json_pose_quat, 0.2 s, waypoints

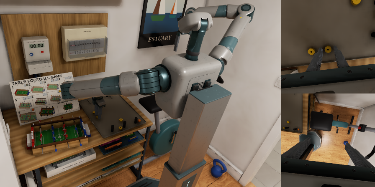R 462 -388 1376, 0 0 -100, 0 -100 0, 128. L 561 238 871, 0 0 -100, -100 -1 0, 40. Base. Camera -569 806 1903, 65 -54 -53, -57 -81 14
{"right": {"position": [0.462, -0.388, 1.376], "rotation": [0.001, -1.000, 0.000, 0.001], "gripper": 0.128}, "left": {"position": [0.561, 0.238, 0.871], "rotation": [0.001, 0.709, -0.705, 0.001], "gripper": 0.040}, "base": [0.000, 0.000, 0.000]}

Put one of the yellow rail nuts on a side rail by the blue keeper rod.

{"left": {"position": [0.561, 0.238, 0.859], "rotation": [0.000, 0.709, -0.705, 0.002]}}
